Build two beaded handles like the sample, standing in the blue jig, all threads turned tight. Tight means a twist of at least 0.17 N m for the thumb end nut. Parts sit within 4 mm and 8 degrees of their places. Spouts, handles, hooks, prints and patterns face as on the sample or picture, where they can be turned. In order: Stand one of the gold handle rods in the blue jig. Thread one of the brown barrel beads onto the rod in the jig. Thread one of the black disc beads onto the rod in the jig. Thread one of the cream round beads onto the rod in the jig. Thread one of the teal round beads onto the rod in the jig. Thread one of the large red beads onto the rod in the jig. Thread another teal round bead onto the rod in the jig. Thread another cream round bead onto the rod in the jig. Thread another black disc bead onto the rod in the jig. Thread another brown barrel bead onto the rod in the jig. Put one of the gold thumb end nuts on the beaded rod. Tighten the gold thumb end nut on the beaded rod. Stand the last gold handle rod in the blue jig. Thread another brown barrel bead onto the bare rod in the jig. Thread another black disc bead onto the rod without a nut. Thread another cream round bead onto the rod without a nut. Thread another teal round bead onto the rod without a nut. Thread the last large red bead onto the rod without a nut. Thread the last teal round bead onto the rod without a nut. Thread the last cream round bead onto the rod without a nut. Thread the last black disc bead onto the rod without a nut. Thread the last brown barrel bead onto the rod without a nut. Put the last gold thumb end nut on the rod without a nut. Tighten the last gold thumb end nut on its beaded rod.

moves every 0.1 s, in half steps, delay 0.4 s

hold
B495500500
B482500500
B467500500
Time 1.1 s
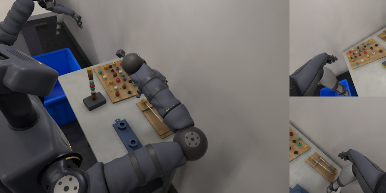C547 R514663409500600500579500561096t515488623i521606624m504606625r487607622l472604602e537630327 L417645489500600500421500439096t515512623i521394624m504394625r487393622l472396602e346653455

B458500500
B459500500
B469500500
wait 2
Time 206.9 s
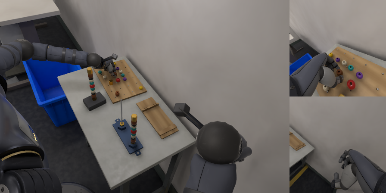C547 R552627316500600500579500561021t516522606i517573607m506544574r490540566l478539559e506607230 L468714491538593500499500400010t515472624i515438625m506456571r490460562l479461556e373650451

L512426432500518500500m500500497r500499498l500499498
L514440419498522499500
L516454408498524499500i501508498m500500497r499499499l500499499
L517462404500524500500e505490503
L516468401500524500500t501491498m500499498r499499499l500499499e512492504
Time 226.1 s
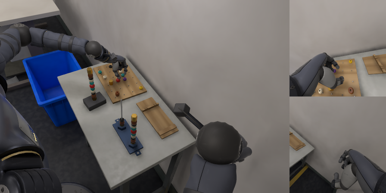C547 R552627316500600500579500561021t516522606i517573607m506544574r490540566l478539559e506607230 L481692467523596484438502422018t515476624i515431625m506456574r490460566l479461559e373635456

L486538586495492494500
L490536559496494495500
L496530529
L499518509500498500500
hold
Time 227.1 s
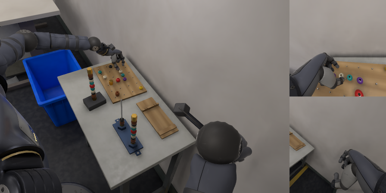C547 R552627316500600500579500561021t516522606i517573607m506544574r490540566l478539559e506607230 L477708499532593480447500415019t515477625i515429625m506456575r490460566l479461560e378641454

L500510500
L501524498
L501534498
L502534501e512508496
L500526500
L500516500
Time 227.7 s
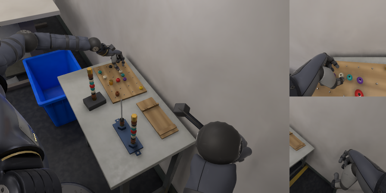C547 R552627316500600500579500561021t516522606i517573607m506544574r490540566l478539559e506607230 L477710499532593480447500415019t515477625i515429625m506456575r490460566l479461560e379642454

L500508500
hold
hold
hold
Lt500494500i500504500
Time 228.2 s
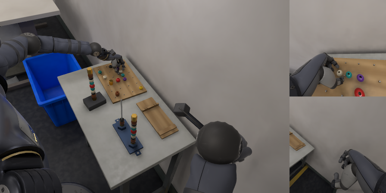C547 R552627316500600500579500561021t516522606i517573607m506544574r490540566l478539559e506607230 L477716499532593480447500415019t515477625i515429625m506456575r490460566l479461560e381644453

hold
Lt500494500i500504500
Lt500495500i500504500
Lt500496500i500504500
Lt500495500i500504500
Lt500498499i500502499
Lt500494498i500506498m500500498r500499498l500500498
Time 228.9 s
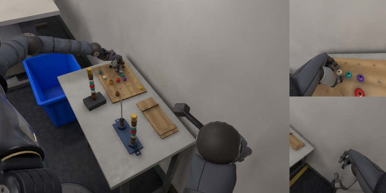C547 R552627316500600500579500561021t516522606i517573607m506544574r490540566l478539559e506607230 L477716499532593480447500415011t515471625i516433625m506456575r490460566l479461560e381644453

Lt500492497i501508497m500500497r500500497l501500497
Lm500500497r500500497
L498490499m500500497r500500497l501499497
L500476497t501492498i501507499m500500497r500500497
L501450491m500500497r500500497l500500498
L502426477500502500500m500500497r500500497l500500498
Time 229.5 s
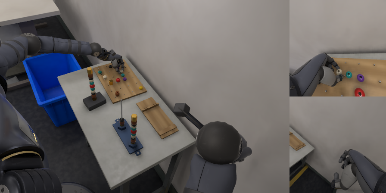C547 R552627316500600500579500561021t516522606i517573607m506544574r490540566l478539559e506607230 L477716499532593480447500415007t515468624i515436625m506456572r490460564l479461558e381644453

L502418452
L503428426500504500500i501508498m500500497r500499497l500499498
L505444410500506500500
L505454403500506500500m500500497l500499498
L506460399497506500500e482484502
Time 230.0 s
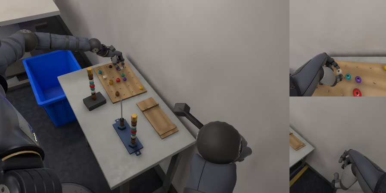C547 R552627316500600500579500561021t516522606i517573607m506544574r490540566l478539559e506607230 L477704495532593480446500416007t515467624i515436625m507456568r490460560l479460554e375638455

L507462397497506500500m500499498r500499499l500499499e493484503
L506460399500506500500
L507462397500506500500
L507460397499506502500m500500499r499499499
L507460397497506500500
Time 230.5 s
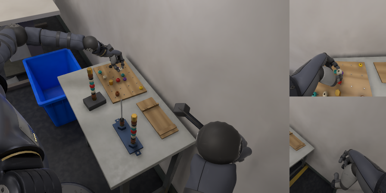C547 R552627316500600500579500561021t516522606i517573607m506544574r490540566l478539559e506607230 L478690470531593479443500418007t515467624i515436625m507456564r490459557l478459551e369634456

L506462399498506499500
L506462399500506500500
L506460399499506502500e548492502
L506462399499506502500
L508462400500506500500
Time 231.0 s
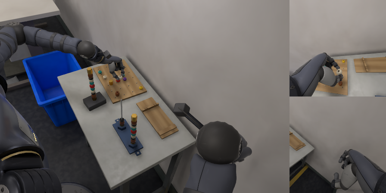C547 R552627316500600500579500561021t516522606i517573607m506544574r490540566l478539559e506607230 L479680445530593477439500421007t515467624i515436625m507455563r490458556l478458551e371633456

L508462403500506500500
L506468419500506500500
L502480445
L500488468
L500494486499502502500
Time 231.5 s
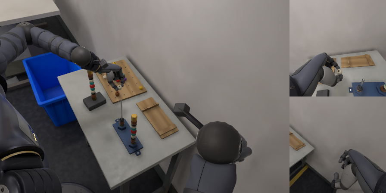C547 R552627316500600500579500561021t516522606i517573607m506544574r490540566l478539559e506607230 L481670418529593476435500424007t515467624i515436625m507455562r489458556l478458551e384633456

Le504492501
L500500500
hold
hold
L505502493501500498500
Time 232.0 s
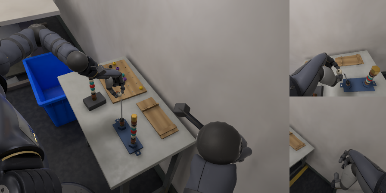C547 R552627316500600500579500561021t516522606i517573607m506544574r490540566l478539559e506607230 L482665404528593475433500426007t515467624i515436625m507455562r489458556l478458551e395632454

L508502489502500497500
L509504484
L509504484504500498500
L507506490
L502508497
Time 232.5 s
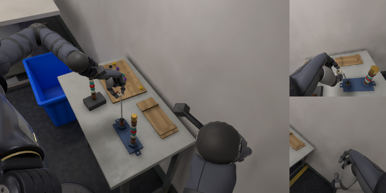C547 R552627316500600500579500561021t516522606i517573607m506544574r490540566l478539559e506607230 L482665403528593476433501426007t515467624i515436625m507455562r489458556l478458551e396633454

L499512502
L499516502
L499530502
L500548500
L500568500e489530495
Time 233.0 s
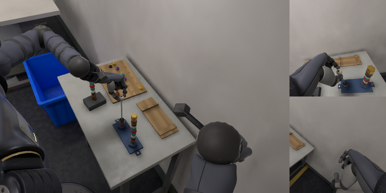C547 R552627316500600500579500561021t516522606i517573607m506544574r490540566l478539559e506607230 L484667401529593477433503426007t515467624i515436625m507455562r489458556l478458551e399634453

L500584500e487534494
L498590499
L498588499
L500576500
L500562500
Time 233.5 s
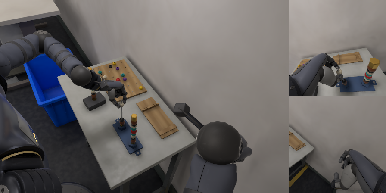C547 R552627316500600500579500561021t516522606i517573607m506544574r490540566l478539559e506607230 L484679401529593477433503426007t515467624i515436625m507455562r489458556l478458551e397639452

L498542499e496514495
L500524500e500506497
L500508500
hold
hold
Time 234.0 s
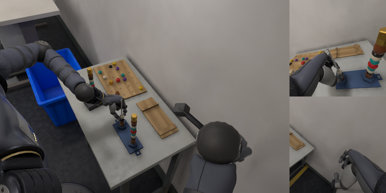C547 R552627316500600500579500561021t516522606i517573607m506544574r490540566l478539559e506607230 L484701401529593477433503426007t515467624i515436625m507455562r489458556l478458551e394650449

hold
Lt500497499i500504499
L500502500t499500500i500501500
Lt500501500i500498500
L499500502t500503500i500497500
L491492509t500504500i500496500
L485480521t500507500i500495500m500501503r500501502l500501501
L486464544498500499500i500497500m500502507r501503503l501502505
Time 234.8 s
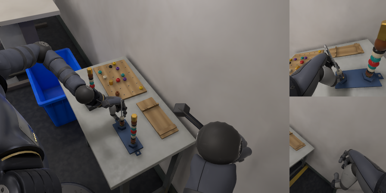C547 R552627316500600500579500561021t516522606i517573607m506544574r490540566l478539559e506607230 L484702401529593477433503426009t515469624i515435626m507455562r489458556l478458551e394651449

L490452566i500499500m500502507r500501506l500501503
L500450583497500498500m500500506r500501504l501501505
L511452591t500501500m499499505l501501504e459448520
L516454595497498498500r500500502e464452516
L511458594r500500502l500500502e465460512
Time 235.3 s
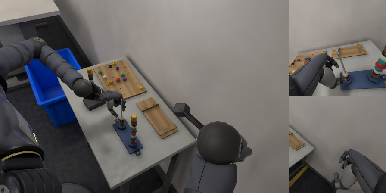C547 R552627316500600500579500561021t516522606i517573607m506544574r490540566l478539559e506607230 L481696408530593477433503426018t515476624i515429626m507457567r490460559l478460554e389648451

L502468597498500499500m500500501r500500502l500500502e460466508
L491480599498502499500r500500502e457468506
L475498597497502500500m500500501r500500502
L463512597
L455524591498500503500
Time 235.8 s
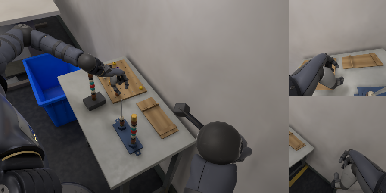C547 R552627316500600500579500561021t516522606i517573607m506544574r490540566l478539559e506607230 L484684432531592475433502426019t515477624i515429626m506456573r490460564l479461559e378635456

L450532584499502504500
L446538579
L444540578500502503500
L443542577
L441544576502502501500e476494495
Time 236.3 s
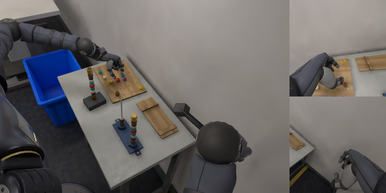C547 R552627316500600500579500561021t516522606i517573607m506544574r490540566l478539559e506607230 L474687460529592472432499427019t515477624i515429626m506457574r490460566l479461560e363629456

L442546574
L443544573503500500500
L441546569503500502500
L446540565
L460530550503502500500
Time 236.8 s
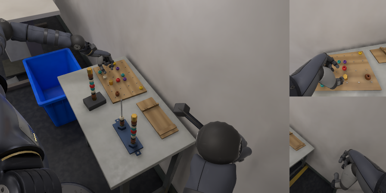C547 R552627316500600500579500561021t516522606i517573607m506544574r490540566l478539559e506607230 L460697479527592472431499428019t515477624i515429626m506457574r490460566l479461560e357629454

L475520531
L488510513
hold
hold
hold
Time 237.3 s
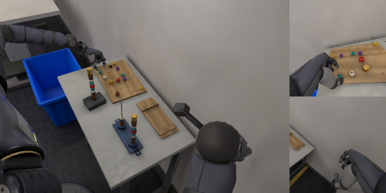C547 R552627316500600500579500561021t516522606i517573607m506544574r490540566l478539559e506607230 L447708495527593474430500428019t515477624i515429626m506457574r490460566l479461560e354632453

hold
L500510500
L498522499
L500530497
L500530500
L502524501
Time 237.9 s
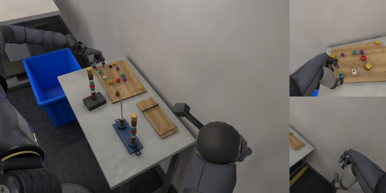C547 R552627316500600500579500561021t516522606i517573607m506544574r490540566l478539559e506607230 L446709496527593474430500428019t515477624i515429626m506457574r490460566l479461560e354633453

L500516500
L500508500
hold
hold
hold
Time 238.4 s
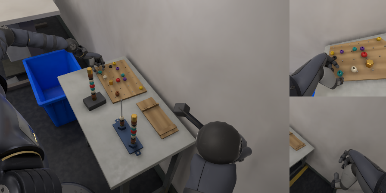C547 R552627316500600500579500561021t516522606i517573607m506544574r490540566l478539559e506607230 L446716496527593474430500428019t515477624i515429626m506457574r490460566l479461560e356636453

Lt500495500i500505500
hold
Li500506500
Lt500496500i500506500
Li500506500
Lt500496500i500506500
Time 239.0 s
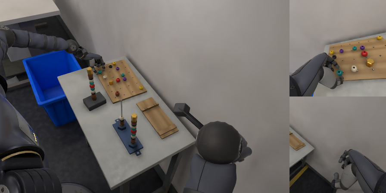C547 R552627316500600500579500561021t516522606i517573607m506544574r490540566l478539559e506607230 L446716496527593474430500428014t515473624i515433626m506457574r490460566l479461560e356636453

Lt500498499i500504498l500500499
Lt500493498i501508497m500500497r500499498l500500498
L498492499t500491497i501508497r500500497l501500497
L500478497t501490498m500500497r500500497
L510460485m500500497r500500497l501499497
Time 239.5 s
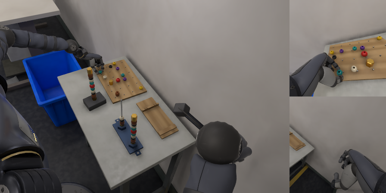C547 R552627316500600500579500561021t516522606i517573607m506544574r490540566l478539559e506607230 L446716496527593474430500428009t515471625i515438626m506456574r490460566l478461560e356636453

L524446463499500502500i501508498m500500497r500500497
L536444442500502503500m500500497r500500497l500500498e492462504
L545450426500502503500m500500497r500500497l500500498
L550456420
L552456420499500502500m500500497r500499497l500499498
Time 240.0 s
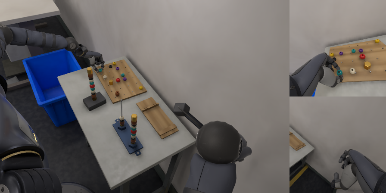C547 R552627316500600500579500561021t516522606i517573607m506544574r490540566l478539559e506607230 L449709492527593474430500428008t515470624i515439625m506456570r490460561l479460555e354632453

L555454423499500502500
L555452423m500500497l500499498
L553450425
L552450424498498499500t500492498m500499498r500499499l500499499
L546450422e536490508
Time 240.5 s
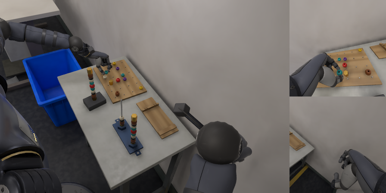C547 R552627316500600500579500561021t516522606i517573607m506544574r490540566l478539559e506607230 L461696472524593474430498429008t515470624i515438626m506456565r490459557l478459552e356628454

L539452417498498499500
L532452414r499498500
L523456409
L517456407500498500500
L516458406
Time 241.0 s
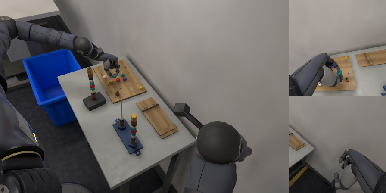C547 R552627316500600500579500561021t516522606i517573607m506544574r490540566l478539559e506607230 L474682451525593474431499428009t515470624i515438626m506455563r490458556l478458551e365627456

L513458406500498497500
L511460405e559492500
L510460407e568488497
L511462409500500500500e576488493
L508474427e566492490
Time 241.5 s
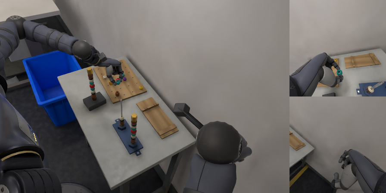C547 R552627316500600500579500561021t516522606i517573607m506544574r490540566l478539559e506607230 L479671426527593474432499427009t515470624i515438626m506455563r489457556l478458551e377627457

L504496456500500500500e539500493
L502508480
L502508494
L500504500
hold
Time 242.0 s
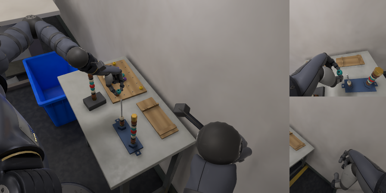C547 R552627316500600500579500561021t516522606i517573607m506544574r490540566l478539559e506607230 L481663405528593475433500426009t515470624i515438626m506455563r489457556l478458551e393625456

hold
hold
hold
L500500500500498500500
hold
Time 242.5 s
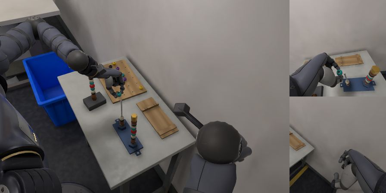C547 R552627316500600500579500561021t516522606i517573607m506544574r490540566l478539559e506607230 L482665404528593475432500426009t515470624i515438626m506455563r489457556l478458551e394625456

L502500497
L506502492
L511504488
L512504487
L511504488
L505506493
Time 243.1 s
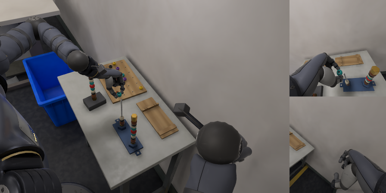C547 R552627316500600500579500561021t516522606i517573607m506544574r490540566l478539559e506607230 L482665404528593475433500426009t515470624i515438626m506455563r489457556l478458551e395625455

L501510498
L497516500
L497530500
L500552500
L500574500e497532493
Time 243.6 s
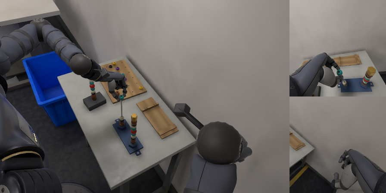C547 R552627316500600500579500561021t516522606i517573607m506544574r490540566l478539559e506607230 L484666401528593475433500426009t515470624i515438626m506455563r489457556l478458551e399627454

L500590500
L500590500
L500582500500500500500
L498562499
L498540499
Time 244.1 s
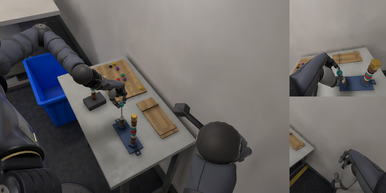C547 R552627316500600500579500561021t516522606i517573607m506544574r490540566l478539559e506607230 L484682401528593475433500426009t515470624i515438626m506455563r489457556l478458551e398635453

L499520502
L499506502
hold
hold
hold
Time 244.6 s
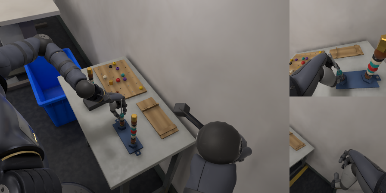C547 R552627316500600500579500561021t516522606i517573607m506544574r490540566l478539559e506607230 L484697401528593475433500426009t515470624i515438626m506455563r489457556l478458551e396643451

hold
Lt500494498i501506498
L500502500500502500500t500498499i500502499
Lt500501500i500499500
L499498502t500502500i500498500
L493490507499498502500t500503500i500497500e495486507
L488482521t500504500i500496500e482478512
L491478547500492500500t500506500i500491500m500502503r500502503l501502502e471476514
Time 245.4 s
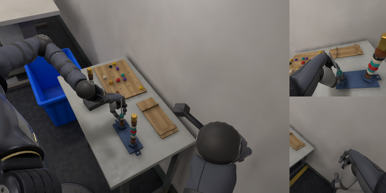C547 R552627316500600500579500561021t516522606i517573607m506544574r490540566l478539559e506607230 L484697401527593475432500426010t515471624i515437625m506455563r489457556l478458551e396643451

L498478572500486500500i500493500m500501504r500501503l500501503e466476513
L513484588498480499500m500501509r500502506l501502505e473480510
L526494595498478499500m500501507r500501503l500501503e483486507
L528498596498476499500m500500506r500500502e492488504
L524498598500476500500r500500502l500500502
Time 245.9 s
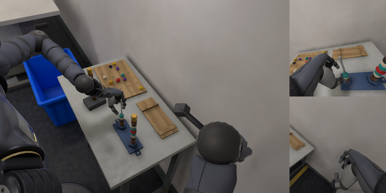C547 R552627316500600500579500561021t516522606i517573607m506544574r490540566l478539559e506607230 L482693411528593476437499422020t515477624i515429625m506456565r490458558l478459553e390638454

L512500600500474500500
L502502600500474500500m500500501r500500502
L489506598501474498500r500500502l501500502
L478506597501474498500e478492504
L467508594502474501500
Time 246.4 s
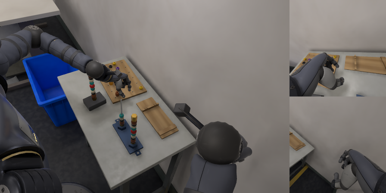C547 R552627316500600500579500561021t516522606i517573607m506544574r490540566l478539559e506607230 L489692437533592481456498410022t515478624i515427625m506457573r490459563l478460557e387636455

L461508590502476501500r500501501
L453514587502476501500
L454520582503476500500
L462542567502482501500e484506498
L474560547502488501500e498516496
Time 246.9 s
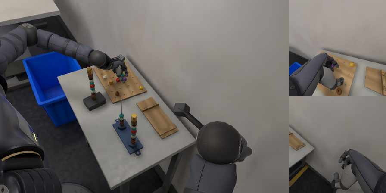C547 R552627316500600500579500561021t516522606i517573607m506544574r490540566l478539559e506607230 L483694463537593490478498403021t515478624i515427625m506457574r490459565l479461559e380634456

L487556525502492501500e508518496
L495542507
L500518500
L498506499
hold
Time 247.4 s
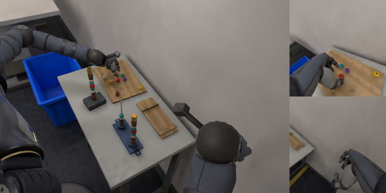C547 R552627316500600500579500561021t516522606i517573607m506544574r490540566l478539559e506607230 L474705479537593497493499400021t515478624i515427625m506457574r490460566l479461559e377637455

hold
hold
L500510500
L500522500
L500532500
L500532500
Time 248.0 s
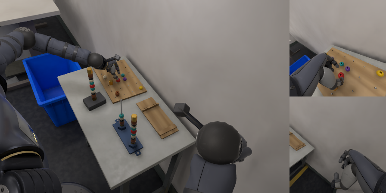C547 R552627316500600500579500561021t516522606i517573607m506544574r490540566l478539559e506607230 L474708479537593497493500400021t515478624i515427625m506457574r490460566l479461559e377638455

L498526499
L500516500
L500508500
hold
hold
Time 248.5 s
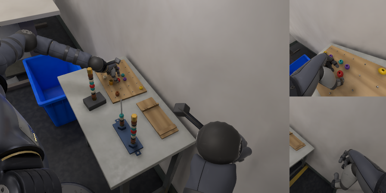C547 R552627316500600500579500561021t516522606i517573607m506544574r490540566l478539559e506607230 L474715479537593497493500400021t515478624i515427625m506457574r490460566l479461559e379642454

Lt500496500i500504500
Li500505500
Lt500496500i500505500
Lt500496500i500505500
Li500505500
Lt500496500i500505500
